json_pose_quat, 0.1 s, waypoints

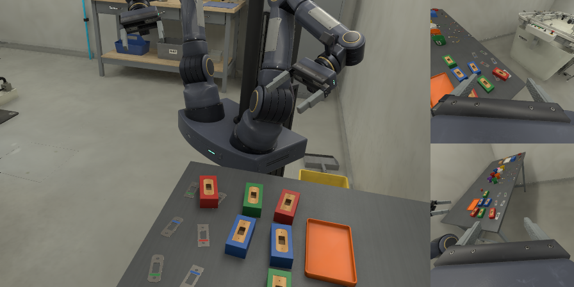R 363 -50 315, 36 80 -48, 83 -51 -23, 96. L 188 358 248, 87 -14 -47, -11 -99 8, 110. Camera 857 903 578, -55 -67 -49, -79 61 5
{"right": {"position": [0.363, -0.050, 0.315], "rotation": [0.334, -0.777, -0.367, -0.389], "gripper": 0.096}, "left": {"position": [0.188, 0.358, 0.248], "rotation": [0.063, 0.857, -0.027, 0.510], "gripper": 0.110}}

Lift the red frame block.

{"right": {"position": [0.412, 0.013, 0.338], "rotation": [0.349, -0.749, -0.339, -0.450], "gripper": 0.041}, "left": {"position": [0.235, 0.353, 0.209], "rotation": [0.072, 0.871, -0.083, 0.479]}}
